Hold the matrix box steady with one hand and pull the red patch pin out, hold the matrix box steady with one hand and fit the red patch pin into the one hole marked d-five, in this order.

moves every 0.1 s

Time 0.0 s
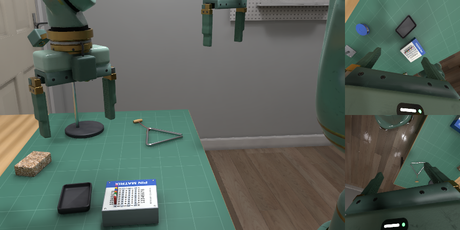C519 R534528464500600500426500433110e595457501 L461552387500600499574501568110e485453335

hold
L500499500
R500502500
R501505500e499503500 Le501503497
R501508500e499505501 Le502506495
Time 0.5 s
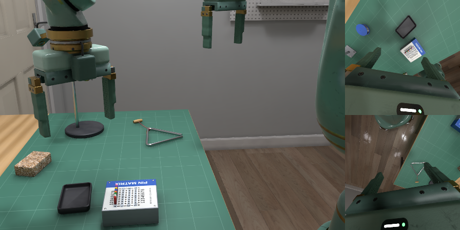C519 R534530464500600500426500433110e595457501 L461552387500600499574501568110e485453335

R500510500e499507501 L501499499e503508494
R500511500e498509501 Le503508494
R500513500e498512502 Le503509494
R501516500e498514503 Le503511494
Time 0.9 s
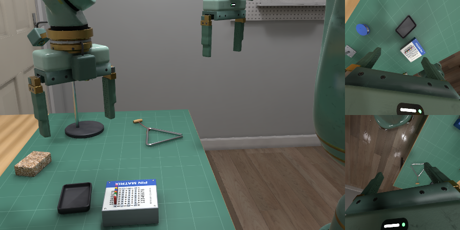C519 R534534464500600500426500433110e594461502 L461552387500600500574500568110e487457332

R501518500e497516503 Le504512494
R500519500e497518504 L500499500e504512494
R500520500e497519504 Le504512495
R500521500e496519504 Le504511496
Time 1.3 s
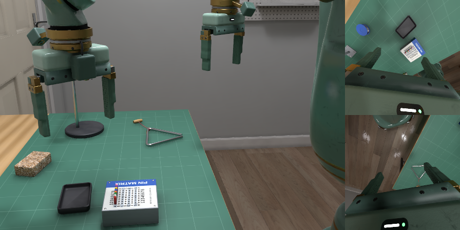C519 R534543464500600500426500433110e593469503 L461552387500600500574500568110e488462329

R501522500e496520504 L501500500e504511497
R501522499e496520504 Le504510498
R500522499e496520505 Le504508499
R500522500e496520504 Le505507500
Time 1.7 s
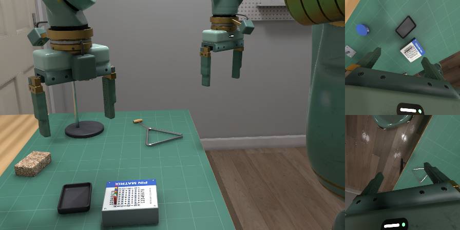C519 R534554464500600500426500433110e591478505 L461552387500600500573500568110e490467328

R500522500e496520505 L500500500499501500500e505508500
R501521500e496520505 Le506508500
R500519500e496519506 Le507508500
R500518500e496519506 Le507508500
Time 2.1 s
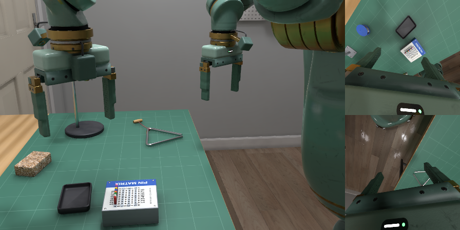C519 R534562464500600500426500433110e590486507 L461552387500600500574500567110e493470328

R501516499e496518506 Le507508501
R501514499e496515505 Le506506501
R501512500e497512504 L500501499e505505501
R501510500e497510503 Le504504501
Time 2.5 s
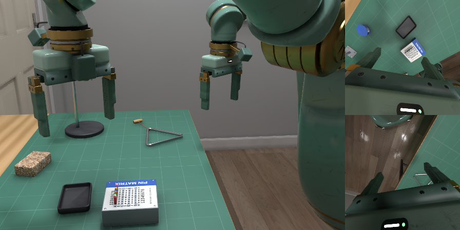C519 R534568464500600500426500433110e588492509 L461552387500600500574500567110e496473328

R501509500 L501501500
R500506500e498504501 Le502503501
hold
hold
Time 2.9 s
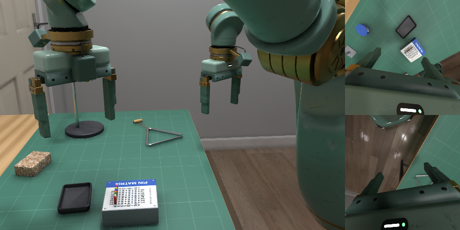C519 R534570464500600500426500433110e587495510 L461552387500600500574500568110e497474328

hold
hold
hold
R496500492496505500492 L502503499500502500496
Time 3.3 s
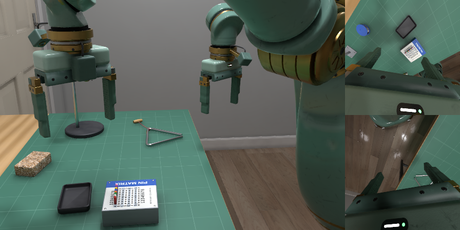C519 R534570464500600499426500433110e587494510 L461552387500600499574500567110e496474328

R490500482490511500477 L505505497500505500488
R481500468485517500500 L510510496500508500500
R473500457482520500485 L513514494500510500492
R468500451480522500500 L515516494500512500500
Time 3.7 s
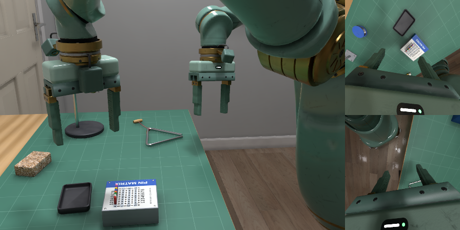C519 R527570452498598481413489452072e583503508 L465556385500600499580500559090e497477326

R466499448479524501485 L515517494500512500492
R466499448479524501500 L514519494500511500500
R465500449479524501485 L513520494500511500491
R464501449479523501500 L512520494500511500500
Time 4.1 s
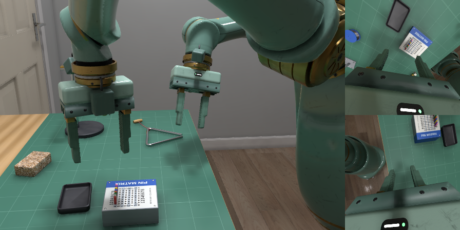C519 R510570428485587452402480494042e576516501 L471565382500600500590500543073e497481322

R464501449479523501484 L511520495500511500492
R465502450478524502500 L510521496500511500500
R465505452479524502490 L508522497500511500495
R467509456479524501500 L506521498501512500500
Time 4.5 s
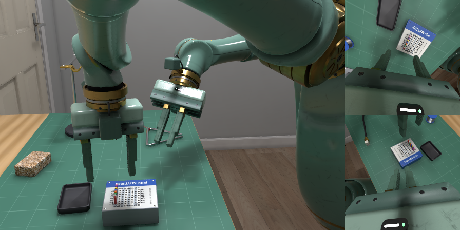C519 R495572408466570437407483532016e571531491 L475575381500600500596500528060e496485321

R470512461479524501500 L504519498501512500500
R478515472480524502500 L503515499500511500500
R485517482481522502500 L502512500500510500500
R492514491485516501500 L501508500500507500500
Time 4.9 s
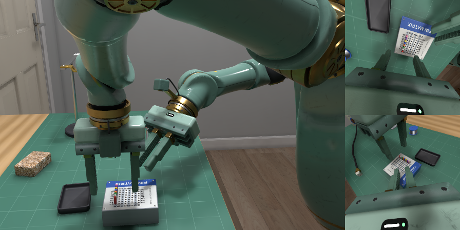C519 R486578398445551434422497563016e572547481 L476581380500600500599500512060e494490320

R497510497491510501500 L500505500500504500500
R500505500496505501500
hold
hold
hold
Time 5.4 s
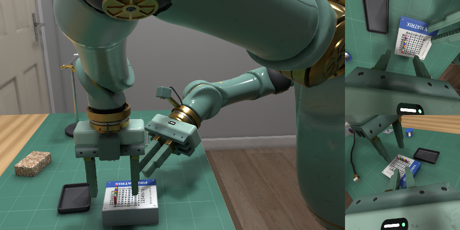C519 R486580397440547435426500568016e575553480 L476582380500600500600500510060e493491320

R501504498 L500502499500500501460
R501508497 L500504499500500501460
R501511498 L501506499500500500465
R501511499 L500508499
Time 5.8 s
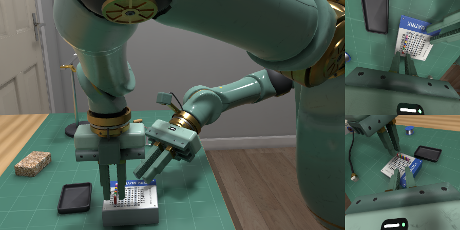C519 R486583397440547435426500568016e575555479 L476583380499600500600501510014e493492320

R501509500 L500508500
R500505500 L500506500
R500505500500501500500 L500504500
R501507500
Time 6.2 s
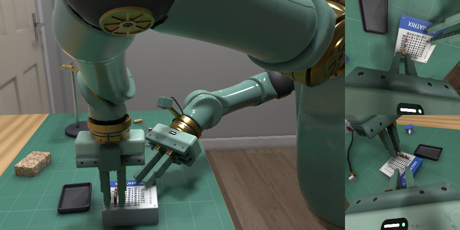C519 R486585396439546435427500568016e576556478 L476587380500600500600500510014e492494321

L500501500
R500508502
hold
hold
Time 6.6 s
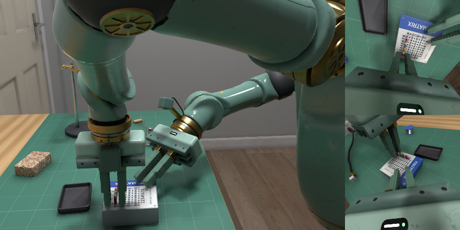C519 R486585396439545435427500568016e576557478 L476587380500600500600500510014e492494321

L500500500500500500497
L500501500
L500501500500500500489
hold
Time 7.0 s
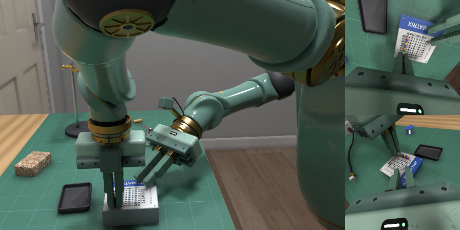C519 R486585396439545435427500568016e576557478 L476587380499600500600501510003e492495321

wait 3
L499498500
L499495500
L500490500
L500486499e506492497
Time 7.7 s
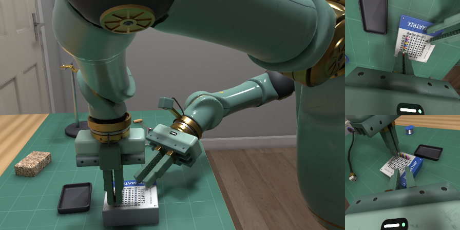C519 R486585396439545435427500568016e576557478 L476585380500600500600500510003e492493321

L500483499
L500483499
L499486500
L499490500
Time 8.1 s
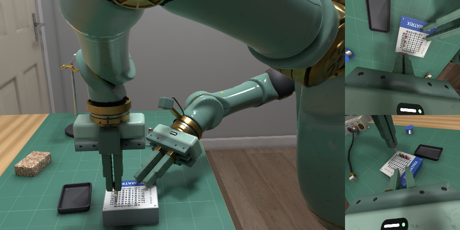C519 R486585396439545435427500568016e576557478 L476578380499600500600501510003e495489320

L499495500
L500498500
hold
hold
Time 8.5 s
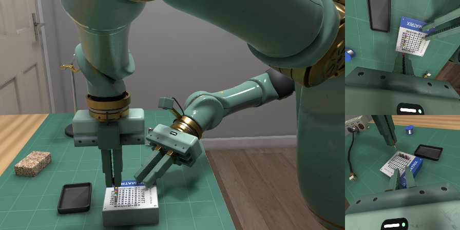C519 R486585396439545435427500568016e576557478 L476577380500600500600500510003e496488320

L503502506
L507504512
L508508514
L508511514
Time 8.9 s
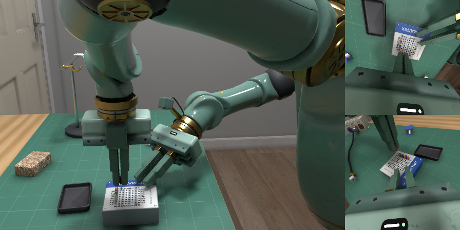C519 R486585396439545435427500568016e576557478 L478579385500600500600500510003e492492321

L506511509
L503509504
hold
hold
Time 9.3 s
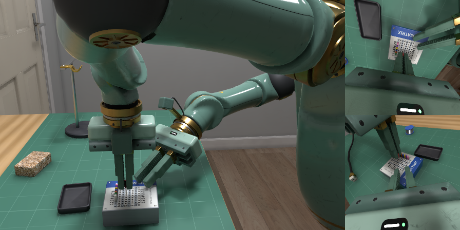C519 R486585396439545435427500568016e576557478 L480582386500600500600500510003e490497322

hold
L500501500
L500503501
L500504501
L499503500
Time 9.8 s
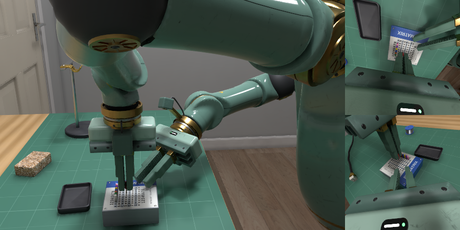C519 R486585396439545435427500568016e576557478 L480583387500600500600500510003e489498322

L499503500
L500504500
L500505500
L500505500
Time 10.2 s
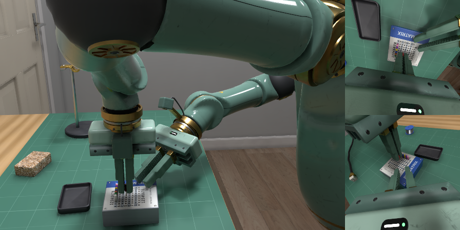C519 R486585396439545435427500568016e576557478 L480584386500600500600501510003e489499322

L500506500
L500506500
L500506500
L500507500
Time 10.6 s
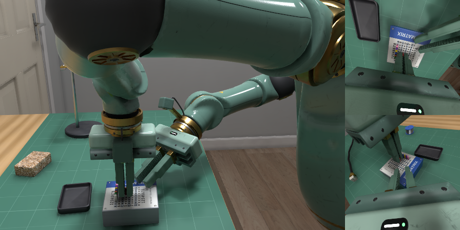C519 R486585396439545435427500568016e576557478 L480587386499600500600501509003e489500322

hold
R499500500500500500500 L500500500
hold
hold
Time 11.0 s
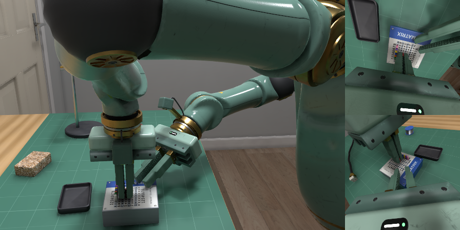C519 R486585396439544434427500568016e576557478 L480587386500600500600500509003e489501322

R501500500
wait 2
L500500500500500500510
L500500500500500500505
hold
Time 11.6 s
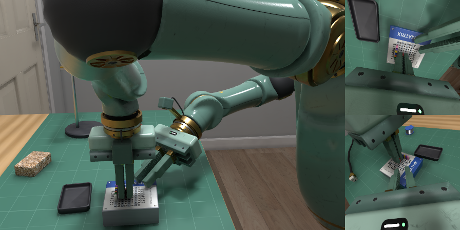C519 R486585396439545435427500568016e576557478 L480587386500600500600500509003e488501322

hold
hold
hold
hold
L501496500
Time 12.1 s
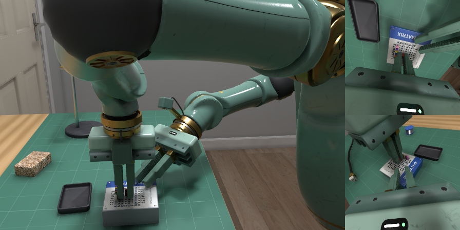C519 R486585396439545435427500568016e576557478 L480587386500600500600500509007e488501322

L501491500
R500495500 L500483500
R502487501500500500514 L500474499
R508473508 L501464496
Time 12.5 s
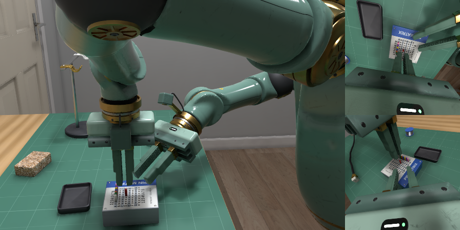C519 R487582397439545435427500568030e576556479 L479578386500600500600500510007e490495322

R515462516500500500526 L502457493500500500528
R521457522 L502455491
R523457524500500500510 L502458489499501500540e527471492
R520466521 L501467489499501499525e522481493
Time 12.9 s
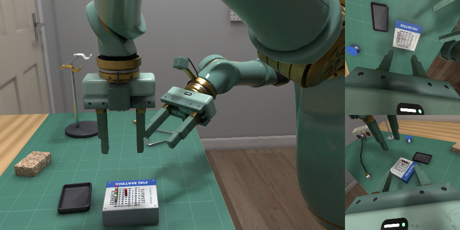C519 R495564406439545435427500569060e579550492 L480560383499600500600501509060e501480319

R514477515 L501477492
R508488508 L500488495
L500496498
hold
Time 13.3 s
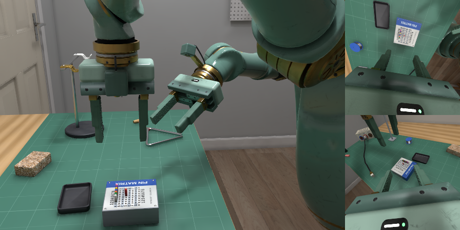C519 R498560409439545435427500568060e581548497 L480556381500600500600500509060e505477318

hold
hold
hold
hold
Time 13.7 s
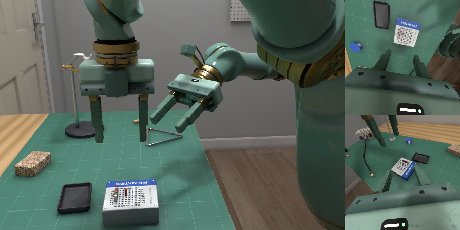C519 R498560409439545435427500568060e581548497 L480556381500600500600500509060e505477318

hold
hold
hold
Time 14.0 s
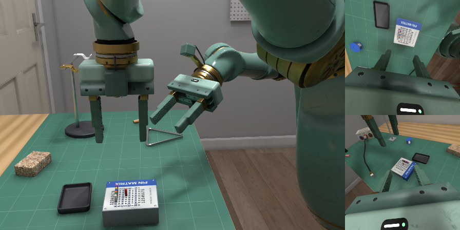C519 R498560409439545435427500568060e581548497 L480556381500600500600500509060e505477318

hold
hold
hold
hold
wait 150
done
